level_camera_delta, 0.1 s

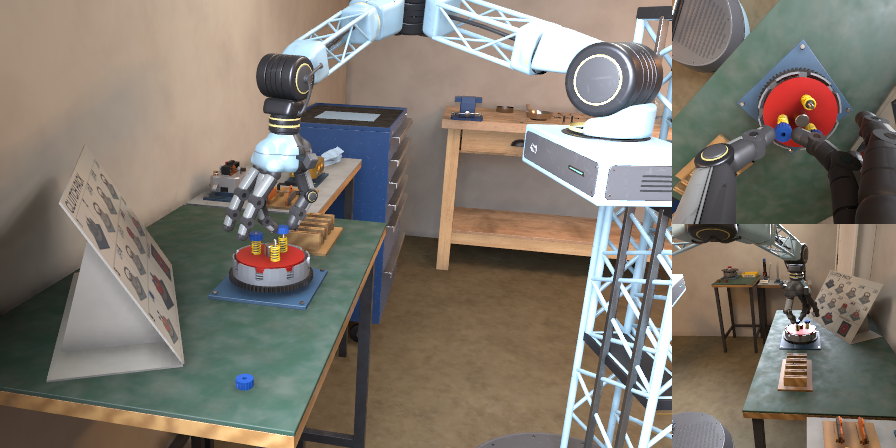R -94 374 1199, -1 100 0, -83 -1 -56, 21, tips 0 -24 176, 30 100 174, 0 20 178, -30 101 173. Base. Camera 1353, 1 30 95, 100 -3 0

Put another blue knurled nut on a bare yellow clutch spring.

R501504501500500500485t500505499i500501499m500493498r500500500 B500500500
